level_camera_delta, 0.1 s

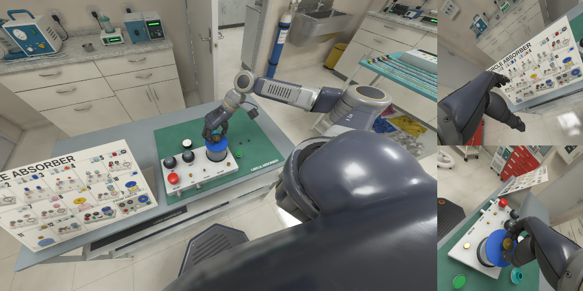R -8 467 379, 0 100 0, -92 0 -39, 33, tips 15 23 124, 24 71 125, 6 71 125, -10 40 66, -21 39 59. L -464 321 -11, 0 100 0, 50 0 -86, 96, tips 15 12 123, 21 -106 124, 4 -106 125, -13 -107 122, -28 -104 102. Base. Head -30 54. Camera 631, 0 81 59, 100 0 0

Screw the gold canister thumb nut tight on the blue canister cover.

R500499500500446500499t500500500i500500500m500500500r500500500l500500499 L500500500 B500500500
